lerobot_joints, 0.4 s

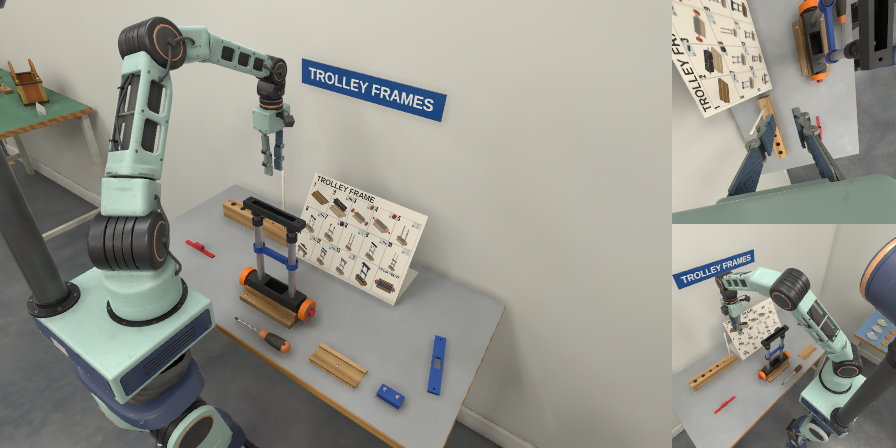R joints -36 38 -34 82 21 67 89, 567 134 368, -1 -1 -100, -100 0 1, 32. Torso joints 436. Base. Camera -261 -598 974, 69 41 -60, 55 -83 6
{"j1.pos": -36.3, "j2.pos": 37.7, "j3.pos": -33.9, "j4.pos": 82.3, "j5.pos": 21.2, "j6.pos": 67.3, "j7.pos": 89.4, "grip.pos": 23, "t1.pos": 436.3, "forward.pos": 0.0, "left.pos": 0.0, "turn_left.pos": 0.0}

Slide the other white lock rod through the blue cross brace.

{"j1.pos": -29.7, "j2.pos": 53.4, "j3.pos": -30.7, "j4.pos": 56.8, "j5.pos": 24.7, "j6.pos": 75.6, "j7.pos": 93.6, "grip.pos": 23, "t1.pos": 436.3, "forward.pos": 0.0, "left.pos": 0.1, "turn_left.pos": 0.0}
